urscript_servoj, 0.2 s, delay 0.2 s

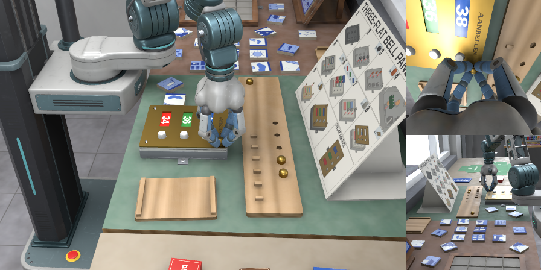R joints -3 62 18 108 0 55 -23, 414 -308 54, 0 0 -100, 81 -59 0, 13, tips 0 -16 157, 16 0 157, 0 16 157, -16 0 156. Torso joints 501. Base. Camera 457 -1209 725, -7 80 -59, 100 7 -3
servoj([-0.0517, 1.0841, 0.3097, 1.8780, 0.0012, 0.9534, -0.3985])
rq_move(234)
set_thumb([0.000, -0.016, 0.157])
set_index([0.016, 0.000, 0.157])
set_middle([0.000, 0.016, 0.157])
set_ring([-0.016, 0.000, 0.156])
set_torso([0.501])
set_base([0.000, 0.000, 0.0000])

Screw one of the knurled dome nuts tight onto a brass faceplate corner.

servoj([-0.1111, 1.1544, 0.3409, 1.8332, 0.0034, 0.9680, 0.5499])
rq_move(255)
set_thumb([0.000, -0.007, 0.153])
set_index([0.005, 0.000, 0.151])
set_middle([0.000, 0.004, 0.151])
set_ring([-0.006, 0.000, 0.151])
set_base([0.000, 0.000, 0.0004])
